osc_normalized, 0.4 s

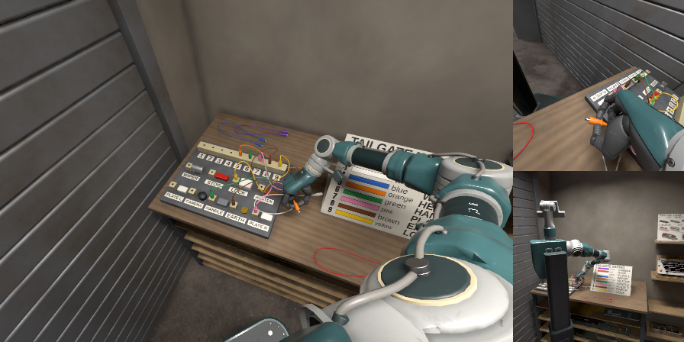R 390 -305 938, -32 9 -94, 26 96 0, 1, tips 18 34 107, 20 56 108, 7 45 63, -10 43 56, -22 42 51. Base. Head -25 52. Camera 122 -38 1594, 56 -26 -79, -42 -91 0

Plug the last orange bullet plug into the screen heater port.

[0.218, 0.007, 0.343, -0.197, -0.387, -0.512, 1.00, 0.005, 0.040, -0.025, 0.006, -0.027, -0.023, 0.000, 0.000, 0.000, 0.000, 0.000, 0.000, 0.000, 0.000, 0.000, 0.000, 0.000, 0.000, 0.000, 0.000]
